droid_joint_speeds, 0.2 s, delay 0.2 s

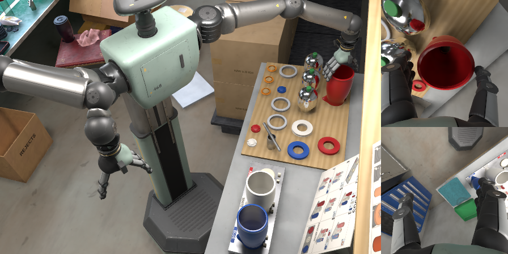R joints -2 135 22 124 -73 46 51, 384 -349 1368, -1 0 -100, 0 100 0, 126, tips 0 -75 145, 23 74 147, 0 74 147, -23 74 147. L joints 78 75 -122 38 -57 30 -55, 325 801 982, 0 0 -100, 47 89 0, 126, tips 0 73 145, 23 -72 146, 0 -72 147, -23 -72 147. Torso joints 923. Base. Camera 1048 -481 2300, -56 32 -76, 62 78 -12

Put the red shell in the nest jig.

[0.00, 0.00, 0.00, 0.00, 0.00, 0.00, 0.00, 0.00, 0.000, 0.000, 0.000, 0.000, 0.000, 0.000, 0.000, 0.000, 0.000, 0.000, 0.000, 0.000, -0.01, -0.01, 0.00, -0.02, 0.01, 0.01, 0.00, 0.00, 0.000, -0.008, 0.000, 0.000, 0.010, 0.000, 0.000, 0.009, -0.004, 0.000, 0.005, -0.001, 0.000, 0.000, 0.000, 0.00]
